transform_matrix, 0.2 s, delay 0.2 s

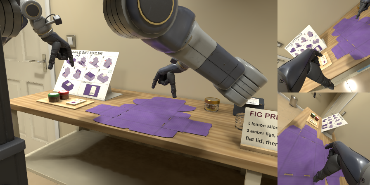R 579 -75 125, 10 15 -98, 28 94 18, 72, tips 15 -12 123, 15 105 124, 6 44 74, -10 40 66, -21 39 59. L 376 300 226, 0 0 -100, -100 0 0, 72, tips 15 12 123, 15 -105 124, 6 -43 74, -10 -40 66, -22 -39 60. Base. Camera -258 -387 329, 86 45 -23, 46 -89 2
right matrix: -0.954 0.283 0.097 0.579 0.296 0.943 0.155 -0.075 -0.048 0.177 -0.983 0.125; gripper: 0.072; thumb: 0.015 -0.012 0.123; index: 0.015 0.105 0.124; middle: 0.006 0.044 0.074; ring: -0.010 0.040 0.066; little: -0.021 0.039 0.059
left matrix: 0.001 -1.000 -0.003 0.376 -1.000 -0.001 -0.002 0.300 0.002 0.003 -1.000 0.226; gripper: 0.072; thumb: 0.015 0.012 0.123; index: 0.015 -0.105 0.124; middle: 0.006 -0.043 0.074; ring: -0.010 -0.040 0.066; little: -0.022 -0.039 0.060
base: 0.000 0.000 0.000

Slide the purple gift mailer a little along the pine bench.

right matrix: -0.944 0.324 0.060 0.577 0.330 0.930 0.164 -0.090 -0.003 0.174 -0.985 0.112; index: 0.015 0.106 0.124; middle: 0.007 0.044 0.074
left matrix: 0.001 -1.000 -0.004 0.376 -1.000 -0.001 -0.003 0.301 0.003 0.004 -1.000 0.226; gripper: 0.071; middle: 0.006 -0.044 0.074; ring: -0.010 -0.041 0.066; little: -0.021 -0.039 0.060
